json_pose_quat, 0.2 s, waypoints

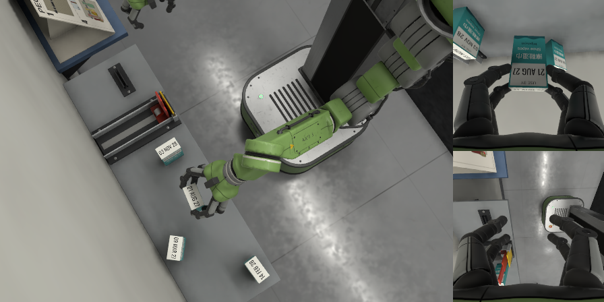R 446 -296 166, -3 0 -100, -100 0 3, 69, tips 18 -43 147, 18 43 147, -18 43 147, -18 -43 147. L 599 186 166, 65 -10 -75, 14 99 0, 53, tips 18 34 146, 18 -34 146, -18 -35 146, -18 34 146. Base. Camera 603 334 1343, -11 -17 -98, -85 52 0
{"right": {"position": [0.446, -0.296, 0.166], "rotation": [0.008, 0.708, -0.706, -0.010], "gripper": 0.069, "thumb": [0.018, -0.043, 0.147], "index": [0.018, 0.043, 0.147], "middle": [-0.018, 0.043, 0.147], "ring": [-0.018, -0.043, 0.147]}, "left": {"position": [0.599, 0.186, 0.166], "rotation": [0.350, 0.067, 0.934, -0.027], "gripper": 0.053, "thumb": [0.018, 0.034, 0.146], "index": [0.018, -0.034, 0.146], "middle": [-0.018, -0.035, 0.146], "ring": [-0.018, 0.034, 0.146]}, "base": [0.000, 0.000, 0.000]}

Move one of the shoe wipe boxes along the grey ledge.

{"right": {"rotation": [0.009, 0.708, -0.706, -0.010], "gripper": 0.070}, "left": {"position": [0.598, 0.186, 0.121], "rotation": [0.351, 0.066, 0.934, -0.026], "gripper": 0.038, "thumb": [0.018, 0.015, 0.141], "index": [0.018, -0.005, 0.138], "middle": [-0.018, -0.004, 0.137], "ring": [-0.018, 0.005, 0.137]}}
